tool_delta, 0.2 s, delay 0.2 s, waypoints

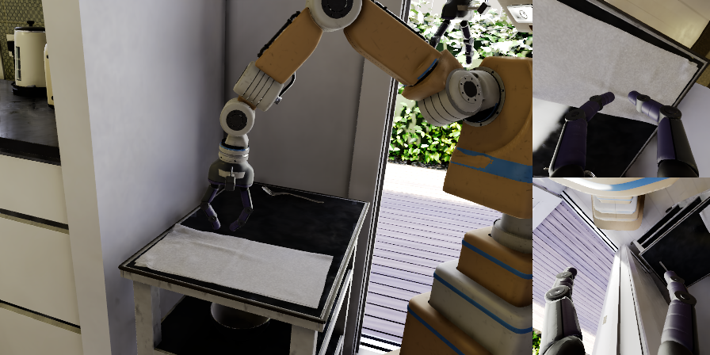R 481 72 1172, 0 100 0, -91 0 -42, 126, tips 0 -74 146, 0 74 147. L -68 413 840, -9 100 1, -99 -9 -8, 19, tips 0 18 146, 0 -18 147. Camera 1182, 2 34 94, 100 -5 0

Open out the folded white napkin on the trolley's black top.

R500500500 L566425492507501486499t500500500i500500500
